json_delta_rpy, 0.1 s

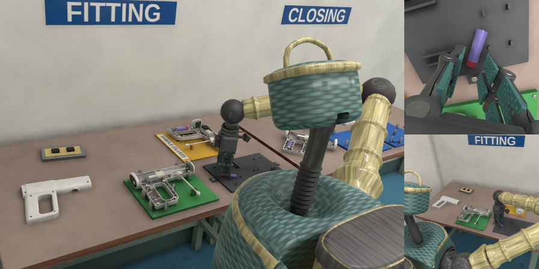R 594 -247 38, 0 -1 -100, -86 51 0, 30. Camera -377 594 791, 72 -54 -44, -54 -83 12

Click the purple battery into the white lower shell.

{"arm": {"position": {"x": -0.5, "y": 0.2, "z": -1.7}}}
